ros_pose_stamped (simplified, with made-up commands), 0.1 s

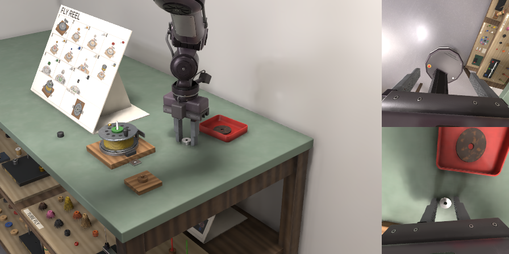R 326 -589 13, -1 0 -100, -84 -55 0, 36. L 271 142 191, 0 0 -100, 42 -91 0, 110. Base. Camera -707 -124 623, 81 -37 -45, -43 -90 -2
right_pose: {position: {x: 0.3261, y: -0.5889, z: 0.0135}, orientation: {x: 0.880, y: -0.475, z: -0.002, w: 0.001}}
right_gripper: {position: 0.0360}
left_pose: {position: {x: 0.2715, y: 0.1415, z: 0.1906}, orientation: {x: 0.977, y: 0.215, z: -0.001, w: 0.001}}
left_gripper: {position: 0.1100}
base: {forward: 0.0000, left: 0.0000, turn_left: 0.000}

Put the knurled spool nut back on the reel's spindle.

right_pose: {position: {x: 0.3259, y: -0.5887, z: 0.0134}, orientation: {x: 0.880, y: -0.475, z: -0.002, w: 0.002}}
right_gripper: {position: 0.0090}
left_pose: {position: {x: 0.2716, y: 0.1416, z: 0.1906}, orientation: {x: 0.977, y: 0.215, z: -0.001, w: 0.002}}
